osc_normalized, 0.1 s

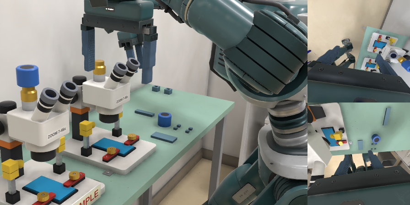R 390 -173 210, -23 8 -97, -21 -98 -3, 56. L 329 366 351, 1 -1 -100, 94 -35 1, 110. Base. Camera 175 1018 541, 12 -93 -35, -99 -15 4

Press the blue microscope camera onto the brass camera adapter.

[-0.062, -0.062, -0.107, -0.009, -0.043, 0.030, -0.02, 0.000, 0.000, 0.000, 0.000, 0.000, 0.000, -1.00, 0.000, 0.000, 0.000]
